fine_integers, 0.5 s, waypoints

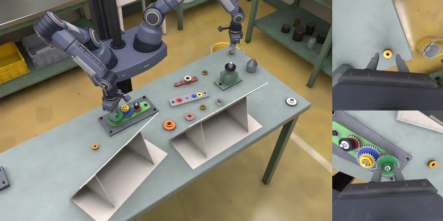R 389 -237 919, 0 0 -100, 60 -80 0, 31. L 296 580 889, 0 0 -100, -85 53 0, 48. Base. Camera 1388 -551 2091, -56 34 -75, 54 84 -3
38851,-23650,91926,29792,9899,-66,3134,29597,57972,88950,15225,-27455,24,4787,0,0,0

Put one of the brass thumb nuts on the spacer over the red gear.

38893,-23685,91882,29788,9897,-77,4734,29577,57973,86517,15238,-27453,20,4787,2,-16,0
